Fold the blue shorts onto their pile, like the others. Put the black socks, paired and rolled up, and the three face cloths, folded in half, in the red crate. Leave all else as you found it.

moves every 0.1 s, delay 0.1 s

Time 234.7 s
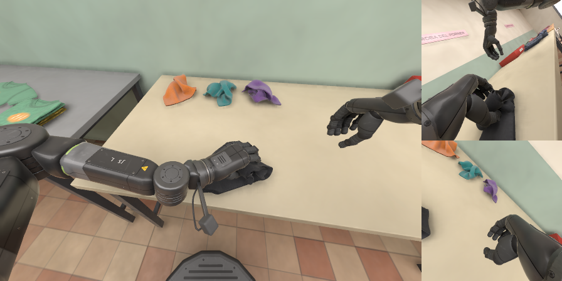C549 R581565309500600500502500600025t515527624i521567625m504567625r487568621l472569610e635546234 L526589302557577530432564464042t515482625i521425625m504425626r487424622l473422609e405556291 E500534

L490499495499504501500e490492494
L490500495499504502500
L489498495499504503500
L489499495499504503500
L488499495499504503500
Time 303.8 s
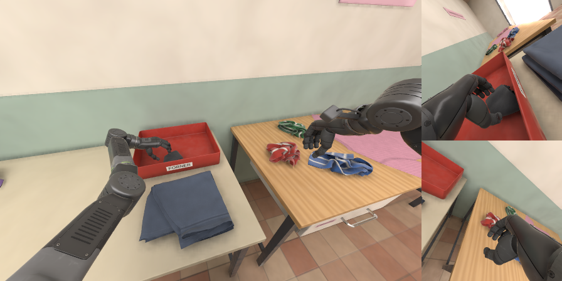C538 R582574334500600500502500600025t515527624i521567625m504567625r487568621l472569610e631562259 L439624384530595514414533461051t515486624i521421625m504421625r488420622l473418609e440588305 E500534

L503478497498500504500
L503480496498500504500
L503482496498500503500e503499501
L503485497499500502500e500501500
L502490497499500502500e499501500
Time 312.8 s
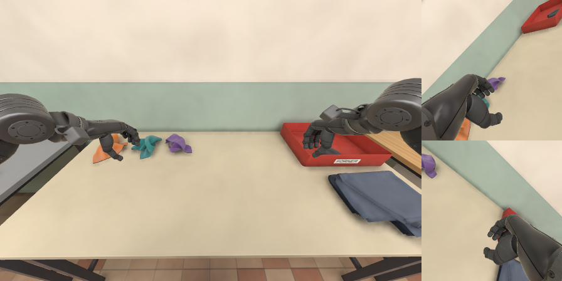C538 R582574334500600500502500600025t515527624i521567625m504567625r487568621l472569610e632562260 L434574336508598516457518411051t515486624i521421625m504421625r488420622l473418609e368562258 E500534

B501540500
B501533500
B502527500
B501519500
B500511500
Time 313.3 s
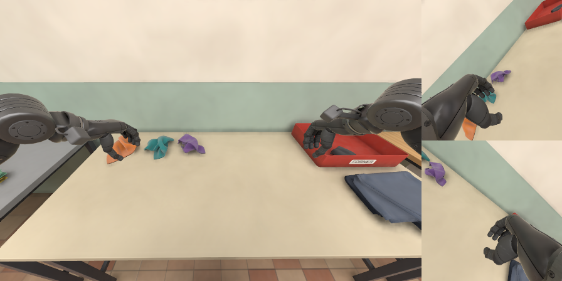C538 R582574334500600500502500600025t515527624i521567625m504567625r487568621l472569610e633562260 L434574336508598515457517411051t515486624i521421625m504421625r488420622l473418609e368562258 E500534

hold
hold
hold
hold
hold
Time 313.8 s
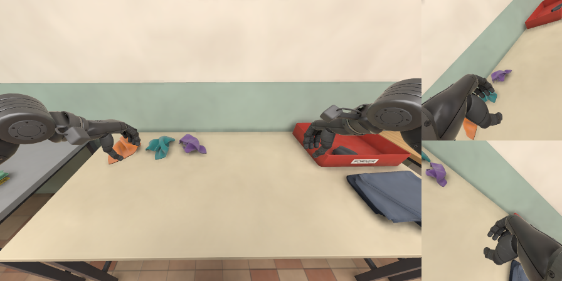C538 R581574334500600500502500600025t515527624i521567625m504567625r487568621l472569610e630562260 L434574336508598516457517411051t515486624i521421625m504421625r488420622l473418609e366562258 E500534

hold
R500504500e499507502 L500504500e501507502
R501511500e499517504 L501511500e501516504
R501519500e499525506 L501518500e501525505
R500523501499500500500e499530507 L500523501499500500500e500530506
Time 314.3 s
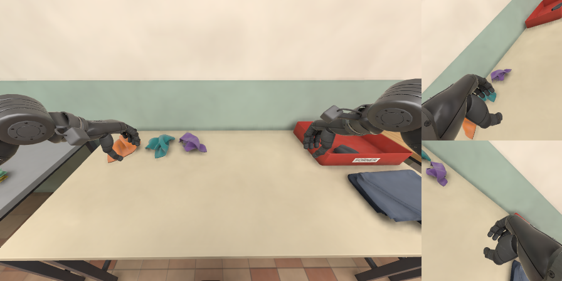C539 R582574332500600500502500600025t515527624i521567625m504567625r487568621l472569610e631562259 L434574334508598515457517411051t515486624i521421625m504421625r488420622l473418609e367561257 E500534

R500528501e500532505 L500528501e500532505
R499528501e500531504 L500529501e499531503
R500525500e501528504 L500525500e499527503
R500523499e501527504 L500523499e499526503
R500523499e501526505 L500522499e499526504
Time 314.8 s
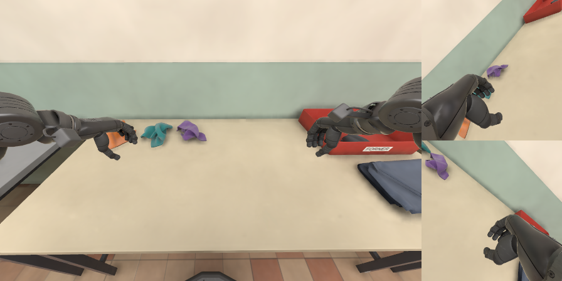C542 R582574326500600499502501600025t515527624i521567625m504567625r487568621l472569610e631565255 L434575328508599515457517411051t515486624i521421625m504421625r488420622l473418609e366564252 E500534

R500522500e501527506 L500522500e499526505
R500521500e501527507 L500521500e499526505
R500522499e501528507 L500522500e499527505
R500522499e501528506 L500522499e499527505
R500520499e501526506 L500521499e499526504
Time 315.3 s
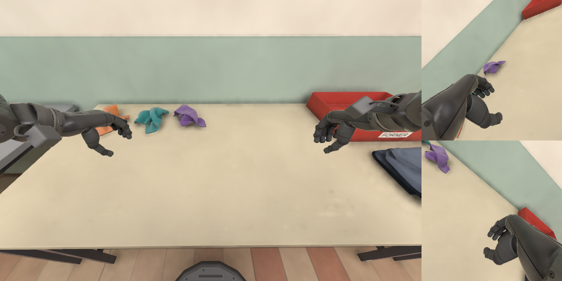C546 R581571317500600499501501600025t515527624i521567625m504567625r487568621l472569610e631563248 L434571319508599515457517411051t515486624i521421625m504421625r488420622l473418609e365561245 E500534

R500519499e501524506 L500519498e499524504
R500515498e501523507 L500515498e499523505
R500509497e500522510 L500509498501500500500e499522508
R500502497501500500500e499514509 L500502497e500515507
R500499498
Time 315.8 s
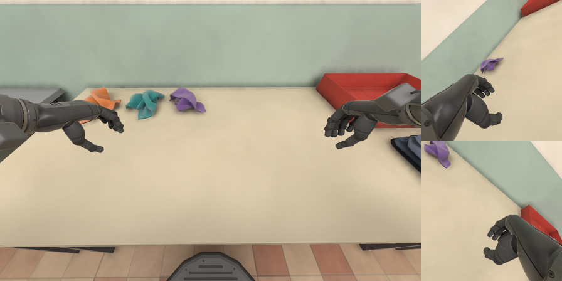C550 R581565309500600500502500600025t515527624i521567625m504567625r487568621l472569610e632562245 L434565311508598515457517411051t515486624i521421625m504421625r488420622l473418609e365561241 E500534

L500497498
hold
hold
hold
B502502500
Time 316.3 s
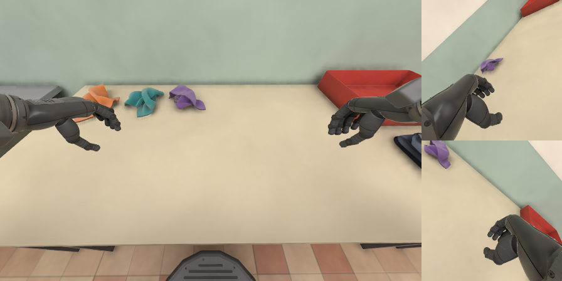C550 R581565309500600500502500600025t515527624i521567625m504567625r487568621l472569610e632562245 L434565311508598515457517411051t515486624i521421625m504421625r488420622l473418609e365561241 E500534

B509510500
B518520501
B522525502
B519521502
B509510500
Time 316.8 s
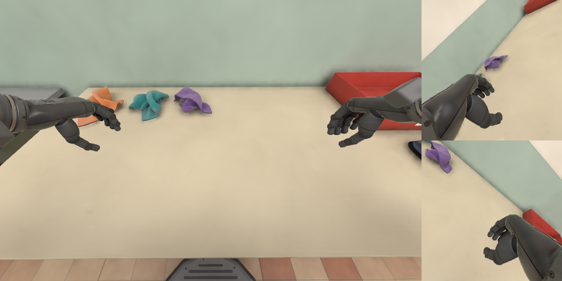C550 R581565309500600500501500600025t515527624i521567625m504567625r487568621l473569610e633562244 L434565311508599515458517411051t515486624i521421625m504421625r488420622l473418609e366561240 E500534

hold
hold
hold
L497502503
hold
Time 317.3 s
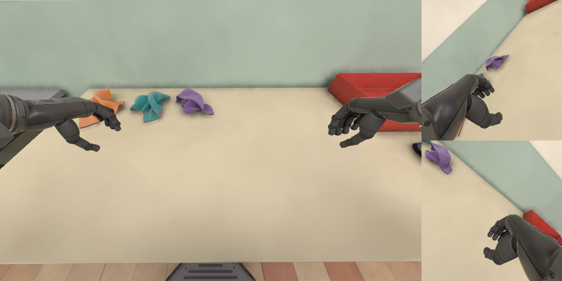C549 R581565309500600500502500600025t515527624i521567625m504567625r487568621l472569610e631562245 L433565311508598516457517411051t515486624i521421625m504421625r488420622l473418609e365561241 E500534

hold
hold
hold
hold
hold
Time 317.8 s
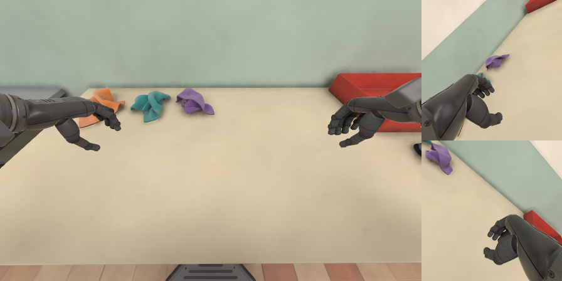C550 R581565309500600500502500600025t515527624i521567625m504567625r487568621l472569610e632562245 L433565311508598516457517411051t515486624i521421625m504421625r488420622l473418609e365561241 E500534

R492499505500498500500t500494500i500506500m500506500r500506500l500506500
R484499510501496500500e492501518
R478499514501495500500m500506500e491500522
R476499516501494500500i500502500e489500524
R473500518501493500500t500499500m500501500
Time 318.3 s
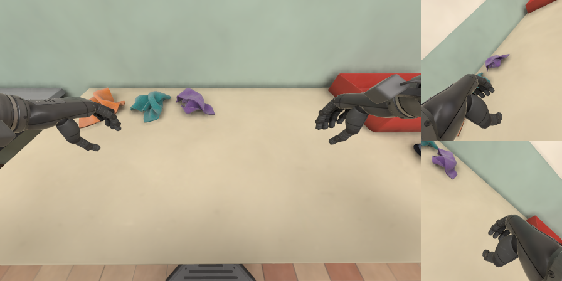C550 R573565315500600501495499600037t515521624i521573625m504573625r487573621l472575610e628563254 L433565311508599515457517411051t515486624i521421625m504421625r488420622l473418609e365561241 E500534

R472501520501492501500 L500498499
R469502522501492501500
R467501523502492500500
R466502525502491500500
R465502526502490501500
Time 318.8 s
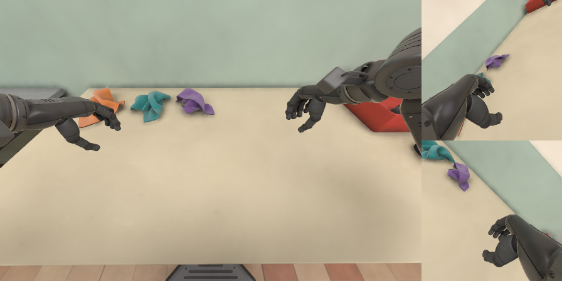C550 R557566327499600502480497598038t515521624i521573625m504574625r487574621l472575610e617566270 L433565311508598515457517411051t515486624i521421625m504421625r488420622l473418609e365561241 E500534

R464503528502490501500
R464503529502490501500
R463504530502490501500
R462505530502490501500
R463505530502490500500
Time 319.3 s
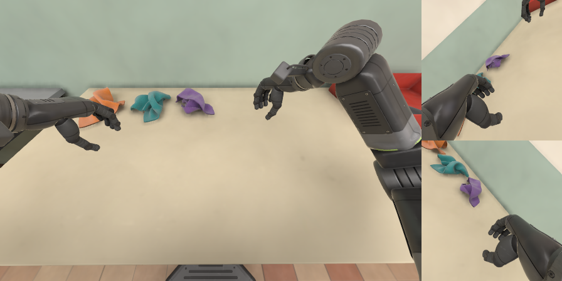C550 R536569344498600504460495592038t515521624i521573625m504574625r487574621l472575610e602567283 L434565311508598515457517411051t515486624i521421625m504421625r488420622l473418609e365561241 E500534

R463504531502490500500
R462505533501490500500
R462505535500491500500
R462505536499491500500
R463507536499492499500
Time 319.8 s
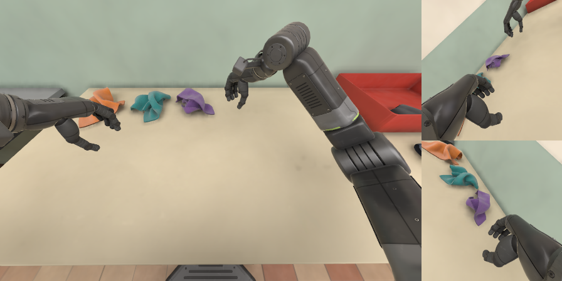C550 R516572363498600503445497584038t515521624i521573625m504574625r487574621l472575610e582564294 L434565311508598515457517411051t515486624i521421625m504421625r488420622l473418609e365561241 E500534

R466508534499492499500
R469508530499493499500
R475509525500493500500
R480510521500494500500
R488512515500495500500
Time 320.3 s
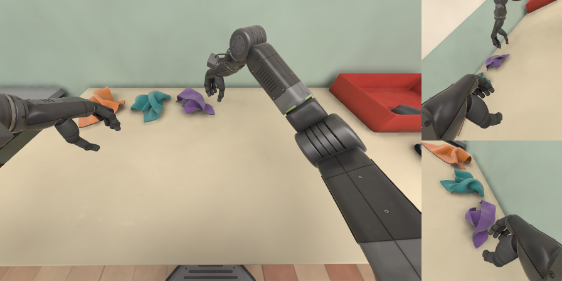C550 R502577377500600500435500576038t515521624i521573625m504574625r487574621l472575610e561557299 L434565311508598515457517411051t515486624i521421625m504421625r488420622l473418609e366561241 E500534

R492515510500497500500
R495519506
R497521503
R499514501
R501505500
